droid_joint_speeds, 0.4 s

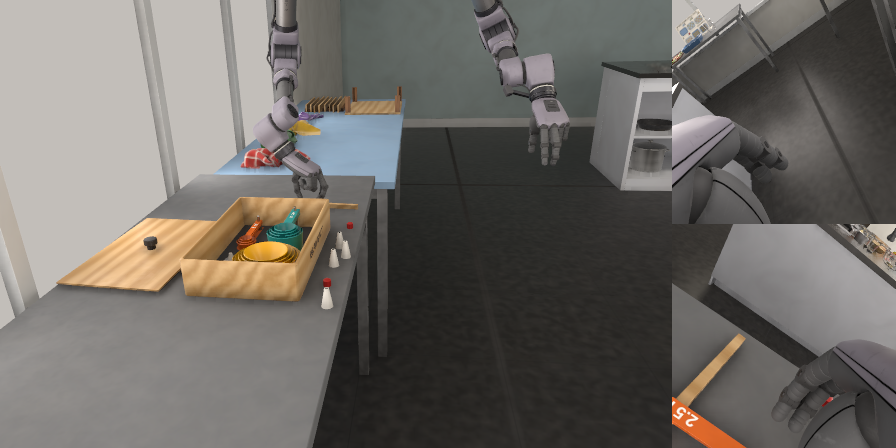R joints -32 6 99 45 -63 -91, 158 -199 65, 0 -1 -100, 26 97 -1, 42, tips 15 18 125, 23 75 125, 5 75 125, -11 40 66, -27 38 59. L joints -30 31 112 17 -43 16, 331 400 210, 0 0 -100, -100 0 0, 96, tips 15 10 123, 26 -104 125, 5 -104 125, -11 -40 66, -27 -38 59. Torso joints 789. Base. Camera 1605 -148 573, -92 1 -38, 3 100 -4

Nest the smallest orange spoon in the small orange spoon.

[0.16, -0.01, -0.37, 0.08, 0.14, -0.19, 0.71, 0.000, 0.007, 0.000, 0.000, -0.007, 0.000, 0.000, -0.007, 0.000, 0.000, 0.000, 0.002, 0.000, 0.000, 0.002, 0.00, 0.00, 0.00, 0.00, 0.00, 0.00, 0.00, 0.000, 0.000, 0.000, 0.000, 0.000, 0.000, 0.000, 0.000, 0.000, 0.000, 0.000, 0.000, 0.000, 0.000, 0.000, 0.000, 0.000, 0.000, 0.000]
